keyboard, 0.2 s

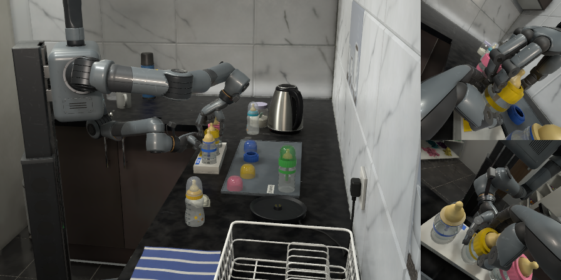R -4 610 1915, 0 100 0, -100 0 9, 50, tips 17 9 124, 26 76 125, 6 76 124, -13 40 65. L -3 662 1917, 95 26 -15, -16 0 -99, 48, tips 16 -12 123, 26 -76 125, 6 -77 124, -14 -43 57. Base. Camera 727, 0 32 95, 100 1 0

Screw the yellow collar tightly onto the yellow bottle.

R> f1 e4 x16 thumb 1 13 -6 index -1 -8 -2 middle 0 -8 -3 ring 0 0 -2 L> x15
